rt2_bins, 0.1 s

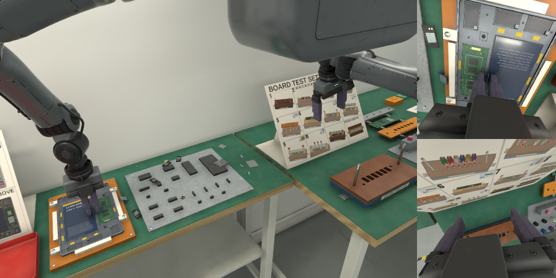R 238 -351 174, 1 -20 -98, -4 -98 20, 94. L 352 453 26, -1 0 -100, 0 100 0, 13. Base. Camera -362 405 587, 78 -38 -49, -46 -89 -6

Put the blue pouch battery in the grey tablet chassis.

0 128 128 128 128 128 128 0 128 128 128 128 128 128 211 128 128 128
